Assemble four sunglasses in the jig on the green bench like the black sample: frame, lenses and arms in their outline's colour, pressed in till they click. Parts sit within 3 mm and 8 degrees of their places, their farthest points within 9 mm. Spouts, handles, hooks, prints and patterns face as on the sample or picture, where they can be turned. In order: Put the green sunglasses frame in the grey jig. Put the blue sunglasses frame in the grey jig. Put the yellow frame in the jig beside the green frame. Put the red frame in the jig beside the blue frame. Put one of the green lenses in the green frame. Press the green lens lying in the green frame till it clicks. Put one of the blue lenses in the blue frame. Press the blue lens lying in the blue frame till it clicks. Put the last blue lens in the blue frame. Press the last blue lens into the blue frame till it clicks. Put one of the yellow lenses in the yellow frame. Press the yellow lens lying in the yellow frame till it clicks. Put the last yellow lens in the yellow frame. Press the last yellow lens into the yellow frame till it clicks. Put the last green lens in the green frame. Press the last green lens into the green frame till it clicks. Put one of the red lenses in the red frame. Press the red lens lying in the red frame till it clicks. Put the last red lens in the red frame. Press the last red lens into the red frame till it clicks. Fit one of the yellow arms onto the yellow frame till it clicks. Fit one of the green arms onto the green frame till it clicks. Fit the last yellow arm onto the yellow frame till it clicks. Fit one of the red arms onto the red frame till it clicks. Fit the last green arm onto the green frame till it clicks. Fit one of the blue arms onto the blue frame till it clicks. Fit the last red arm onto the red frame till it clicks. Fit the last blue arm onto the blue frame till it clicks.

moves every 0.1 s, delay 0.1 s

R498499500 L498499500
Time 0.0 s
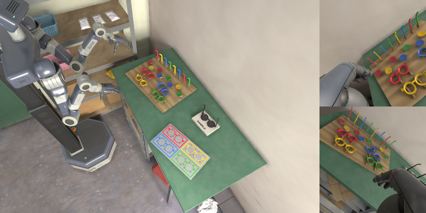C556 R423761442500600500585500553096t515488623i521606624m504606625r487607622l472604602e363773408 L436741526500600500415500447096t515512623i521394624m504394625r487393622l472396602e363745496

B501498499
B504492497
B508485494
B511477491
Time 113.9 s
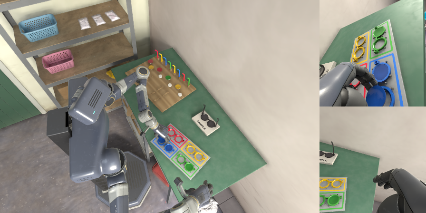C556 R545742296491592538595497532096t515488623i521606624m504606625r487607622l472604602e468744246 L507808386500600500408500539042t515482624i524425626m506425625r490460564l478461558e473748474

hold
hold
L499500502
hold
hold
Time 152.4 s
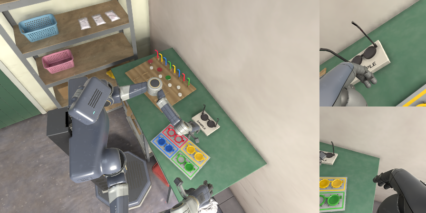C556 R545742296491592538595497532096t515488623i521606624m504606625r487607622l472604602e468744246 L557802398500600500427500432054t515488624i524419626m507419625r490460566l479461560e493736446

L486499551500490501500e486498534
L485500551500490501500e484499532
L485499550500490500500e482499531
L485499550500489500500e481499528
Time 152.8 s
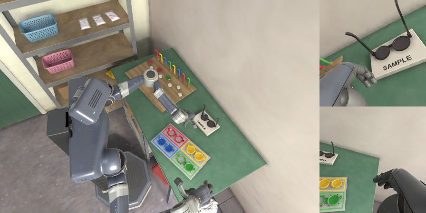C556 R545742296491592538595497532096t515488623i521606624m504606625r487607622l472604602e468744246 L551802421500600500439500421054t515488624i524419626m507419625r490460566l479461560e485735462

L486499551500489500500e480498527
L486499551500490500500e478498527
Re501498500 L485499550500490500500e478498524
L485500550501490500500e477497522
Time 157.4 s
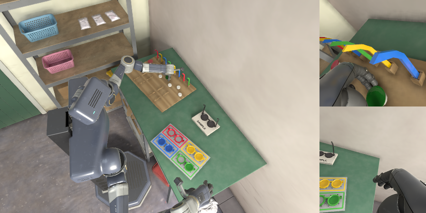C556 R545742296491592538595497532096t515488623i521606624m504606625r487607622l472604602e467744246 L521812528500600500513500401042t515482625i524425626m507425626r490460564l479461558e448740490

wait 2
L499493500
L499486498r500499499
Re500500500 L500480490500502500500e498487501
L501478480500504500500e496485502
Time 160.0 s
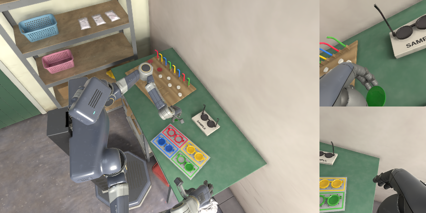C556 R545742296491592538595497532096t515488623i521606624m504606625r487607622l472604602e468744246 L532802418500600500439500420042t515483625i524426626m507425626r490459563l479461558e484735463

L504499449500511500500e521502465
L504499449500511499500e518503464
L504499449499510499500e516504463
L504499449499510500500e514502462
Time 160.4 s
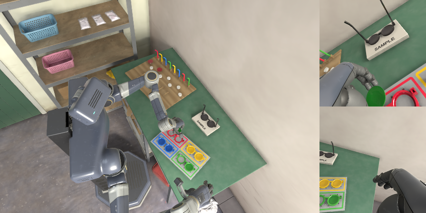C556 R545742296491592538595497532096t515488623i521606624m504606625r487607622l472604602e468744246 L535802394500600500427500431042t515482625i524426626m507425626r490459563l479461558e493736447

L504500449500511500500e512501459
L503499449500511500500e509504460
L503500450499510500500e506505462
L503502453499510499500e504503463
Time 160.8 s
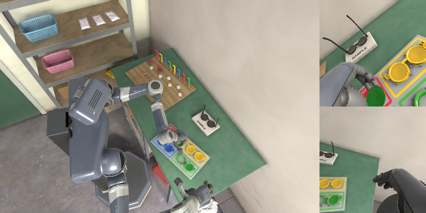C556 R545742296491592538595497532096t515488623i521606624m504606625r487607622l472604602e468744246 L537802371499600500417500444042t515482625i524426626m507425626r490459563l479461558e497737429

L503505459500509499500e502505464
L502509467500507499500e500507471
L501511482e499507484
L499512495499501500500e499508495
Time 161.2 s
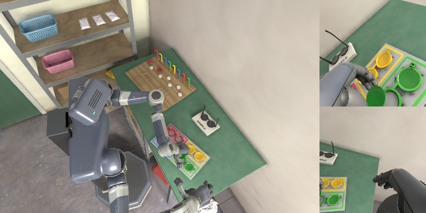C556 R545742296491592538595497532096t515488623i521606624m504606625r487607622l472604602e468744246 L539805354500600501411500454042t515483625i524426626m507425626r490459563l479461558e497739417

L499508501e500504497
hold
L499499501
hold
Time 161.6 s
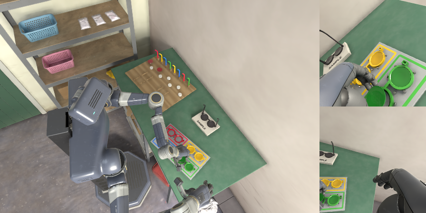C556 R545742296491592538595497532096t515488623i521606624m504606625r487607622l472604602e468744246 L539808354500600500411500454042t515482625i524426626m507425626r490459563l479461558e497740417

hold
L498503501t501497499m500502499
L498507501
L498508501
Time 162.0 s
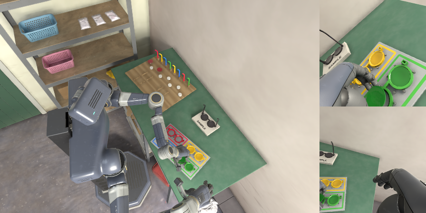C556 R545742296491592538595497532096t515488623i521606624m504606625r487607622l472604602e468744246 L539810354500600500411500454042t515482624i524426626m507425625r490459563l479461558e497741416

L499506501t500498500m500501500
L499503501t500499500i500501500
Lt500501500i500499500m500499500
Lt500502500i500497500m500498500
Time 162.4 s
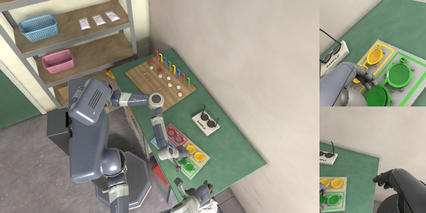C556 R545742296491592538595497532096t515488623i521606624m504606625r487607622l472604602e468744246 L539812354500600500411500454043t516483624i524426626m507425625r490459563l479461558e497742416

Lt500503500i500496500m500496500
Lt500503500
Lt500501500i500497500m500497500r500500501l500500501
Lm500499500r500500502
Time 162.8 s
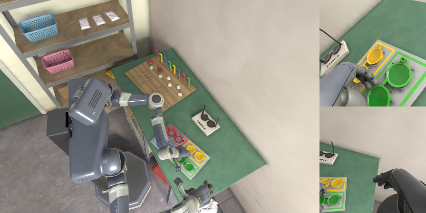C556 R545742296491592538595497532096t515488623i521606624m504606625r487607622l472604602e468744246 L539812354500600500411500454050t515486624i524421626m507421625r491459564l479461558e497742416

hold
Ll500500501
Lr500501501
hold
Lt500499500i499501500m500501500
L499497500t500497500i499502500r499500499l500500499
L499496500i500504500m500504500r499500500l500500501
Lt500489500i500512500m500512500
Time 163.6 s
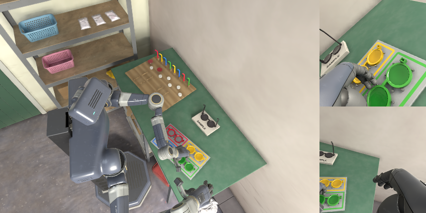C556 R545742296491592538595497532096t515488623i521606624m504606625r487607622l472604602e468744246 L539811354500600500411500454046t515484624i523422626m507422625r490460565l478461559e497742416

Lt500489500i500513500m500512500r500500501l500500501
Lt500489500i500512500m500512500
Lt500497500m500506500
Lt499497500
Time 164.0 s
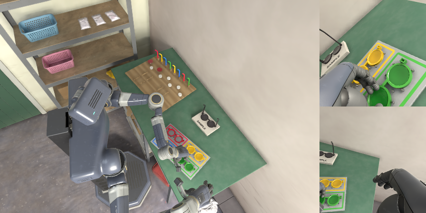C556 R545742296491592538595497532096t515488623i521606624m504606625r487607622l472604602e468744246 L539811354500600500411500454021t516472624i524437626m507436626r490460566l478461560e497742416

Li500502499m500502499l501500499
Lt500498499r500500498
Lt500498500i500499500m499500500r500499500
Li500499500m500499500r500500501
Lr500500501
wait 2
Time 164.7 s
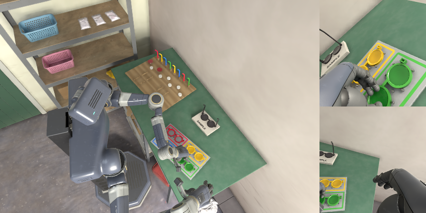C556 R545742296491592538595497532096t515488623i521606624m504606625r487607622l472604602e468744246 L539811354500600500411500454017t515470625i524438625m507437625r490460566l479461559e497742416

hold
hold
L498499502
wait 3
L499503501
L500507502
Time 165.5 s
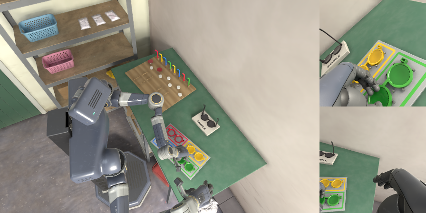C556 R545742296491592538595497532096t515488623i521606624m504606625r487607622l472604602e468744246 L539811354500600500411500454017t515470625i524438625m507437625r490460566l479461559e497742417

L500510502
L499512502
L498516502t501498500
L499518502i500499501m500500501
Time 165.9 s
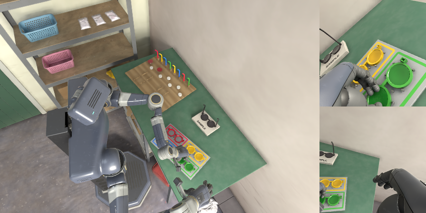C556 R544742296491592538595496532096t515488623i521606624m504606625r487607622l472604602e468744246 L539812354501600499411500454017t514470624i524438625m507437625r490460566l479461559e497743417

L499519502
Li500498501
Li501497501
Lt502497500
Lm499498501
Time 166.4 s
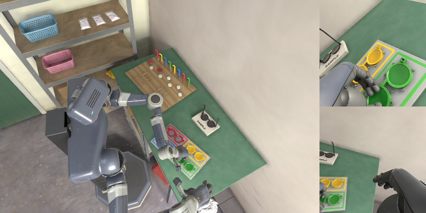C556 R544742296491592538595496532096t515488623i521606624m504606625r487607622l472604602e468744246 L539812354501600499411500454017t514471624i523439625m506438625r490460566l479461559e497744417

Li501496501
L498518503
L498514503t503496500m500498502
L498508503i501496501m500497502e500500497
L498503502e500497499
L499498502t503501500i501492501m500493501e500498500
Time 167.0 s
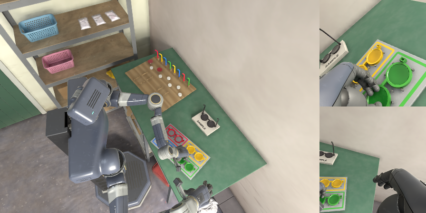C556 R545742296491592538595496532096t515488623i521606624m504606625r487607622l472604602e468744246 L539812354500600499411499455017t515469625i524437625m506438625r490460566l479461559e497743417

L499492502t503511500i501483500m501483501e500496501
L498485503t500520500i501477499m501478499e501491501
L495481512500498499500t498516500i500487499m500487499
L494480523500496500500i499497500m500496499
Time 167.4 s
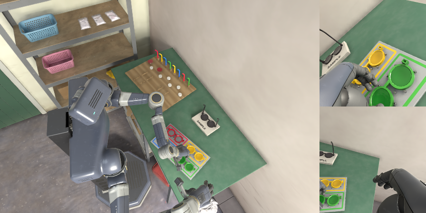C556 R545742296491592538595497532096t515488623i521606624m504606625r487607622l472604602e468744246 L539808355500600500411500454049t517482625i525417625m507419626r490460566l479461559e498740419

L493485535500494500500i499503500
L492493545500492500500m500502500e497495536
L491497550500491500500e495493538
L490499551500491500500
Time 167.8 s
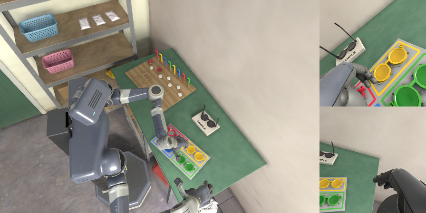C556 R545742296491592538595497532096t515488623i521606624m504606625r487607622l472604602e468744246 L536802372501600499416500445054t515487625i524418625m506418625r490460566l479461559e496736435

L490499551501491500500
L490499551501491501500e487498539
L490500552500491501500e484497539
L490499553500491500500e481496539
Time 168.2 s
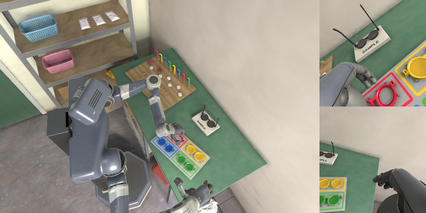C556 R545742296491592538595497532096t515488623i521606624m504606625r487607622l472604602e468744246 L532802395500600500425500434054t515488625i524419625m506419625r490460566l479461559e490736453

L490499552500491500500e479497537
L490499552500490500500e476496536
L490500552501490500500e475494533
L490500552501491500500e473495530
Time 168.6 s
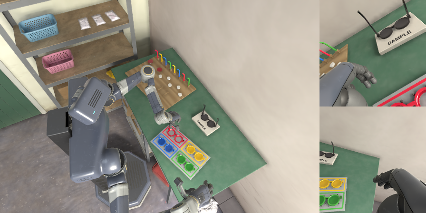C556 R545742296491592538595497532096t515488623i521606624m504606625r487607622l472604602e468744246 L528802418500600500435500424054t515488625i524419625m506419625r490460566l479461559e479733470

L490499551500491500500e470495530
L490499551500491500500e468497528
L491499552500491500500e468496524
L490499552500491500500e466496523
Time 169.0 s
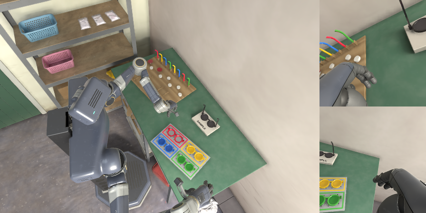C556 R545742296491592538595497532096t515488623i521606624m504606625r487607622l472604602e468744246 L523802441500600500447500415054t515488625i524419625m506419625r490460566l479461559e464732482

L490499552500491500500e466495520
L490500552500491500500e468496516
L490499552501491500500e470497513
L490498552501490500500e473496510
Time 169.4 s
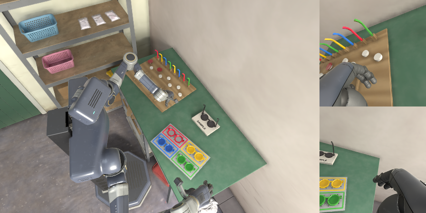C556 R545742296491592538595497532096t515488623i521606624m504606625r487607622l472604602e468744246 L519802464500600500459500409054t515488625i524419625m506419625r490460566l479461559e449730490

L490499552500490500500e473498509
L491499552500491500500e475499507
L490500551500491500500e479500505
L490499551500491500500e481499504
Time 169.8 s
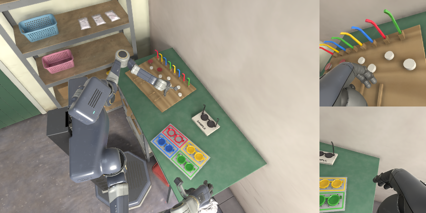C556 R545742296491592538595497532096t515488623i521606624m504606625r487607622l472604602e468744246 L515802487500600500473500404054t515488625i524419625m506419625r490460566l479461559e438729493

L491499551500491499500e484499503
L490499551501491499500e488502502
L490499551501491500500e492502501
L490499551500491500500e495504501
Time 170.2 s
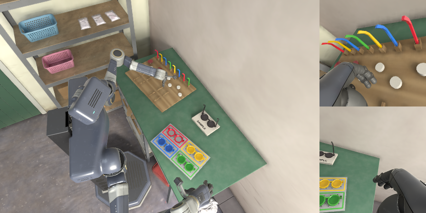C556 R545742296491592538595497532096t515488623i521606624m504606625r487607622l472604602e468744246 L511801510500600500487500401054t515488625i524419625m506419625r490460566l479461559e431729494

L490499552500491500500e497505501
L490499551501490500500e501504500
L491500549501491500500e505505499
L491500547500492500500e507506499
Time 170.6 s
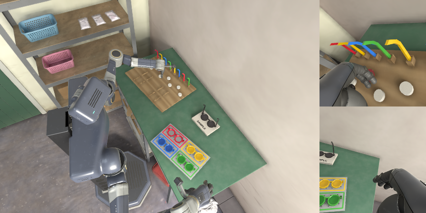C556 R545742296491592538595497532096t515488623i521606624m504606625r487607622l472604602e468744246 L507801533500600500501500400054t515487625i524419625m506419625r490460566l479461559e431731494

L492502543501492499500
L493506536501493499500
L495510521
L498511507501499500500
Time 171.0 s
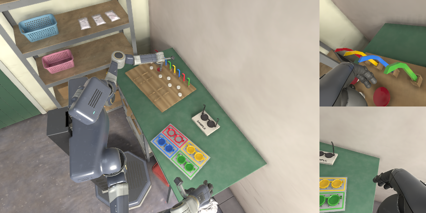C556 R545742296491592538595497532096t515488623i521606624m504606625r487607622l472604602e468744246 L503803551500600499512499401054t515487625i524419625m506419625r490460566l479461559e435735494

L500507500
hold
hold
hold
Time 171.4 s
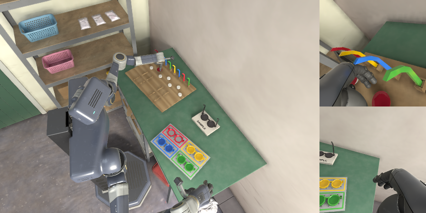C556 R545742296491592538595497532096t515488623i521606624m504606625r487607622l472604602e468744246 L504806551500600500512500401054t515487625i524419625m506419625r490460566l479461559e435737494

hold
hold
L499499499
hold
L499499499
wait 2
L499503499
L498506499
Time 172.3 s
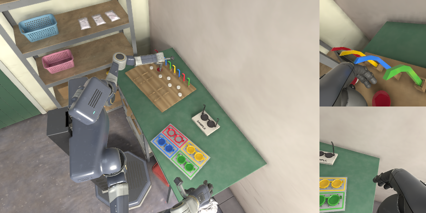C556 R545742296491592538595497532096t515488623i521606624m504606625r487607622l472604602e468744246 L503806551500600500512500401054t515487625i524419625m506419625r490460566l479461559e435737494

L497509499
L498511499
L499510499
L499507499e503500499
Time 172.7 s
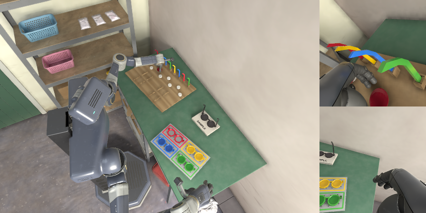C556 R545742296491592538595497532096t515488623i521606624m504606625r487607622l472604602e468744246 L503811551500600500512500401054t515487625i524419625m506419625r490460566l479461559e435739494

L499503500e505499500
L499501500
hold
Lt500496500i500504500m500504500
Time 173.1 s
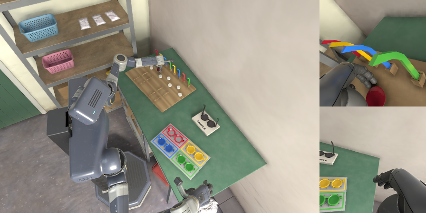C556 R545742296491592538595497532096t515488623i521606624m504606625r487607622l472604602e468744246 L503812551500600500512500401054t515487625i524419625m506419625r490460566l479461559e436739494

Li500505500m500505500
Lt500496500i500505500m500505500
Lt500496500i500505500m500505500
Lt500496500
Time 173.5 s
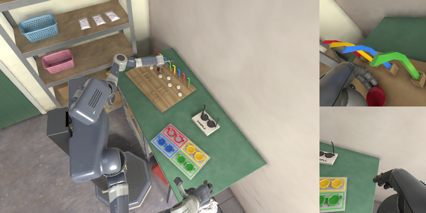C556 R545742296491592538595497532096t515488623i521606624m504606625r487607622l472604602e468744246 L503812551500600500512500401045t515484625i524424625m506424625r490460566l479461559e436739494

Lt500498500i500501500m500501500r500500499
Lt500498499i500499500r500500498l500500499
hold
Lt500497499i500501500m500502499r500500498l500500499
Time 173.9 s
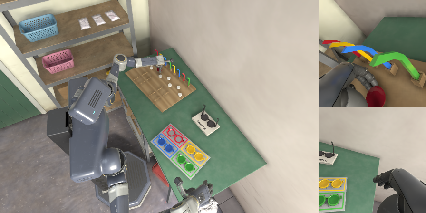C556 R545742296491592538595497532096t515488623i521606624m504606625r487607622l472604602e468744246 L503812551500600500512500401043t515482624i524425625m506425626r490460565l479461559e436739494

Lm500503499l500500499
hold
hold
L499493499
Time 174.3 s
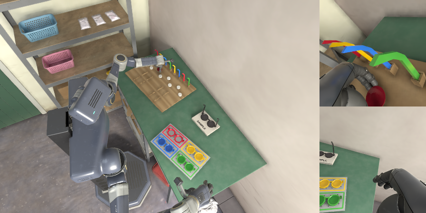C556 R545742296491592538595497532096t515488623i521606624m504606625r487607622l472604602e468744246 L503812551500600500512500401042t515482624i524425625m506425625r490460564l479461557e436739494

L499485498
L501479490500502500500
L503478480500504500500
L505483467500507500500
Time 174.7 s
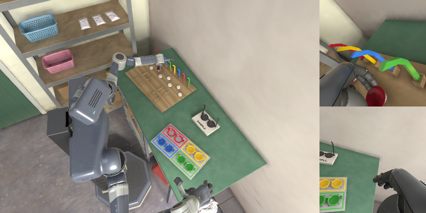C556 R545742297491592538595497532096t515488623i521606624m504606625r487607622l472604602e468744246 L504805548500600500510500400042t515482624i524425625m506425625r490460564l479461557e433735494

L508490457499509500500e493489501
L509496451499510500500e494488500
L509499450500511500500e497493500
L509500448500511500500e500497500
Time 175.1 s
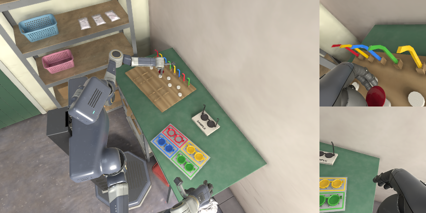C556 R545742296491592538595497532096t515488623i521606624m504606625r487607622l472604602e468744246 L507802529500600500496500400042t515482624i524425625m506425625r490460564l479461557e430730495

L510499448499511500500e505495499
L510500448499512500500e507498499
L510500448500512500500e512499498
L510499448500511500500e514499498
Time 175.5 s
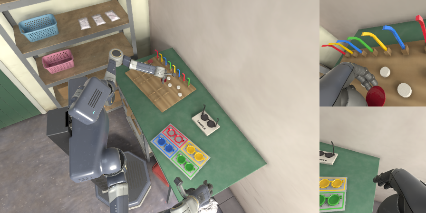C556 R545742296491592538595497532096t515488623i521606624m504606625r487607622l472604602e468744246 L512802505500600500478500402042t515482624i524425625m506425625r490460564l479461557e432729494

L509500449499511500500e517501497
L509500449499511500500e520501496
L509500448500511500500e523501495
L510500448500512500500e526502493
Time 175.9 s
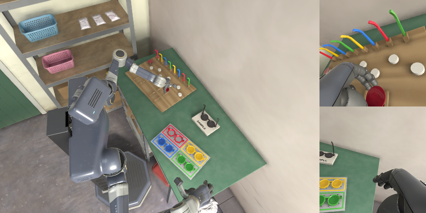C556 R545742296491592538595497532096t515488623i521606624m504606625r487607622l472604602e468744246 L517802482500600500462500408042t515482624i524425625m506425625r490460564l479461557e441729493

L510500448499512500500e528502491
L509499449499511500500e531503488
L509499449500511500500e531505487
L509499449500511500500e533504484
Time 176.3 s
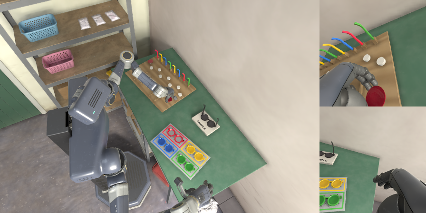C556 R545742296491592538595497532096t515488623i521606624m504606625r487607622l472604602e468744246 L522802459500600500446500416042t515482624i524425625m506425625r490460564l479461557e454730488

L510499448500511500500e533503483
L510499449499511500500e534505478
L509500449499512500500e531505478
L509500449500512500500e532504474
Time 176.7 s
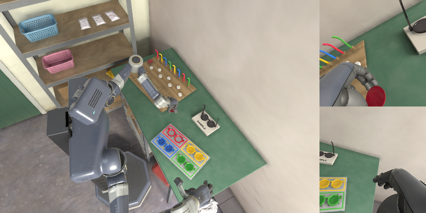C556 R545742296491592538595497532096t515488623i521606624m504606625r487607622l472604602e468744246 L527802436500600500432500426042t515482624i524425625m506425625r490460564l479461557e469732479

L509499449500511500500e531504472
L509499449499511500500e529505469
L509500449499511500500e527504468
L509500451500511499500e524503468
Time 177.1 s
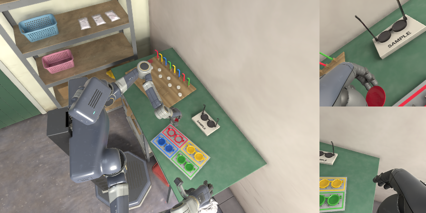C556 R545742296491592538595497532096t515488623i521606624m504606625r487607622l472604602e468744246 L532802413500600500420500439042t515482624i524425625m506425625r490460564l479461557e482733465

L508501454500511499500e521505468
L507506459500509500500e518506470
L506509466499507500500
L503512481499505500500
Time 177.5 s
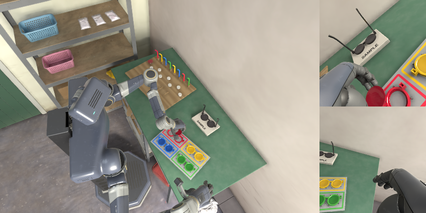C556 R545742296491592538595497532096t515488623i521606624m504606625r487607622l472604602e468744246 L536804393500600500412500452042t515482624i524425625m506425625r490460564l479461557e490736452

L500512495500502499500
L498508501
hold
hold
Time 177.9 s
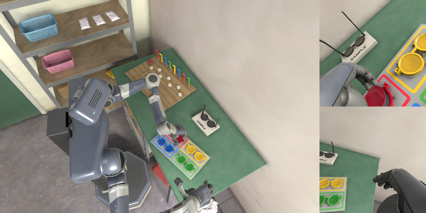C556 R545742296491592538595497532096t515488623i521606624m504606625r487607622l472604602e468744246 L537808390500600500411500455042t515482624i524425625m506425625r490460564l479461557e491738451

hold
hold
hold
L499499502
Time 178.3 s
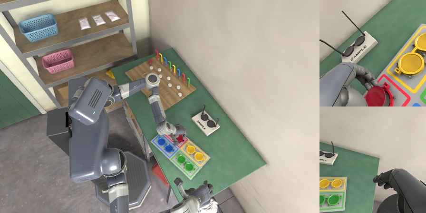C556 R545742296491592538595497532096t515488623i521606624m504606625r487607622l472604602e468744246 L537808390500600500411500455042t515482624i524425625m506425625r490460564l479461557e491738451

hold
hold
hold
L498504501
L498508501
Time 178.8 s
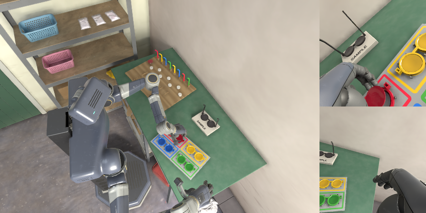C556 R545742296491592538595497532096t515488623i521606624m504606625r487607622l472604602e468744246 L537808390500600500411500455042t515482624i524425625m506425625r490460564l479461557e491738451

L498508501
L499506501t500498500m500502500
L499504501t500499500m500501500
Lt500501500i500499500m500499500
